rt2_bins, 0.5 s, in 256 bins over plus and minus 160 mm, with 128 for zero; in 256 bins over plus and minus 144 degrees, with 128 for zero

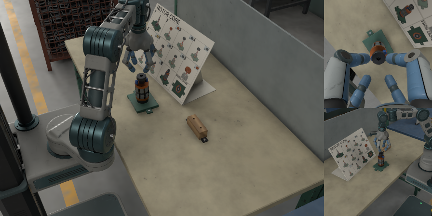R 412 169 200, 0 1 -100, 24 -97 -1, 52, tips 0 -36 158, 36 0 157, 0 35 157, -35 0 157. Base. Camera -5 -918 1024, 32 67 -67, 90 -43 0

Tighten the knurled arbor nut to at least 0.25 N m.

0 87 108 138 128 128 128 173 128 128 128 128 128 128 128 128 128 128 128 128 128 128 128
